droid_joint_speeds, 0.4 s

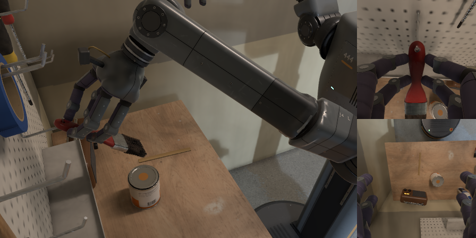R joints 1 140 13 83 -40 104 96, 496 -368 653, 0 0 -100, 0 100 0, 151, tips 22 -87 176, 22 87 176, -22 87 176, -22 -87 176. L joints 100 11 -65 53 -126 84 -52, 865 -16 557, 68 0 -74, 2 -100 1, 25, tips 22 22 175, 22 -22 175, -22 -18 175, -22 18 175. Torso joints 787. Camera 865 493 1009, -28 -68 -68, -92 38 0

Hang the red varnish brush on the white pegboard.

[-0.01, 0.00, 0.00, 0.00, 0.00, 0.00, 0.00, 0.00, 0.000, 0.000, 0.000, 0.000, 0.000, 0.000, 0.000, 0.000, 0.000, 0.000, 0.000, 0.000, -0.14, 0.30, -0.19, 0.65, -0.40, -0.38, 0.47, 0.93, 0.000, 0.000, 0.000, 0.000, 0.000, 0.000, 0.000, 0.000, 0.000, 0.000, 0.000, 0.000, 0.000]
